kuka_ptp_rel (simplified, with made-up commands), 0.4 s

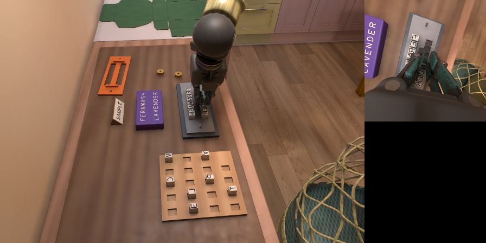R joints 120 15 53 108 -76 -75 -24, 671 -11 60, 8 -33 -94, -97 -25 0, 15. Torso joints 527. Camera 630 606 555, 11 -71 -70, -99 -16 1

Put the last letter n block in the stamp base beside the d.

PTP_REL {A1 -0.03, A2 -0.05, A3 -0.06, A4 -0.04, A5 -0.01, A6 -0.01, A7 -0.03}
GRIP(25.0)
